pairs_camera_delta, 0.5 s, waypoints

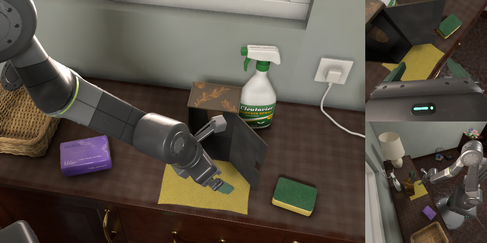R 66 105 888, 45 34 83, 52 66 -55, 110. Camera 1675, 0 -65 -76

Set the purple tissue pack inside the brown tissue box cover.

position x=-175 y=-57 z=+57 rotation rx=-12.8 ry=-16.7 rz=+20.7
